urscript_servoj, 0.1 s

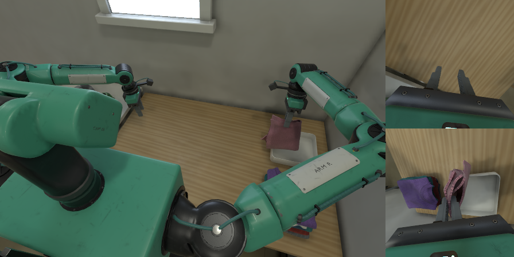R joints 102 53 -111 77 107 -99 -68, 600 -442 218, -35 1 -94, 94 0 -35, 7. L joints 100 48 -110 106 97 -72 -15, 564 223 174, -1 -10 -99, -94 -33 5, 38. Torso joints 628. Base. Camera -28 -255 871, 60 22 -77, 28 -96 -5
servoj([1.7798, 0.9288, -1.9386, 1.3451, 1.8715, -1.7286, -1.1898]) # right
rq_move(238) # right
servoj([1.7433, 0.8379, -1.9157, 1.8555, 1.6885, -1.2515, -0.2559]) # left
rq_move(166) # left
set_torso([0.628])
set_base([0.000, 0.000, 0.0000])

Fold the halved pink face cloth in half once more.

servoj([1.7742, 0.9459, -1.9350, 1.3172, 1.8531, -1.7355, -1.2313]) # right
rq_move(245) # right
set_base([0.000, 0.000, -0.0002])
